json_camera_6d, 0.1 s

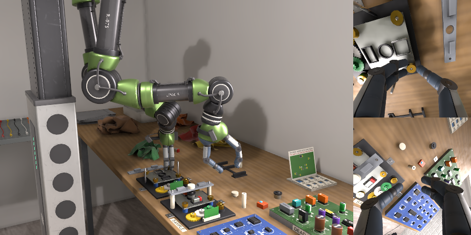R 157 146 1070, 42 89 19, 90 -39 -18, 37, tips 0 -28 145, 12 27 146, -12 26 146. L -34 187 1373, 3 98 22, -15 -21 97, 17, tips 0 18 145, 12 -17 147, -12 -17 147. Base. Camera 1330, -2 -97 -22
{"right": {"position": [0.157, 0.146, 1.070], "rotation": [0.082, -0.246, 0.966, 0.902, -0.394, -0.177], "gripper": 0.037, "thumb": [0.000, -0.028, 0.145], "index": [0.012, 0.027, 0.146], "middle": [-0.012, 0.026, 0.146]}, "left": {"position": [-0.034, 0.187, 1.373], "rotation": [-0.989, 0.058, -0.137, -0.147, -0.211, 0.966], "gripper": 0.017, "thumb": [0.000, 0.018, 0.145], "index": [0.012, -0.017, 0.147], "middle": [-0.012, -0.017, 0.147]}, "base": [0.000, 0.000, 0.000]}

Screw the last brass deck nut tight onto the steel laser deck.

{"right": {"position": [0.157, 0.146, 1.070], "rotation": [0.082, -0.246, 0.966, 0.902, -0.394, -0.177], "gripper": 0.037, "thumb": [0.000, -0.028, 0.145], "index": [0.012, 0.027, 0.147], "middle": [-0.012, 0.027, 0.146]}, "left": {"position": [-0.034, 0.186, 1.373], "rotation": [-0.975, 0.065, -0.212, -0.221, -0.213, 0.952], "gripper": 0.009, "thumb": [0.000, 0.015, 0.145], "index": [0.012, -0.012, 0.147], "middle": [-0.012, -0.011, 0.147]}, "base": [0.000, 0.000, 0.000]}
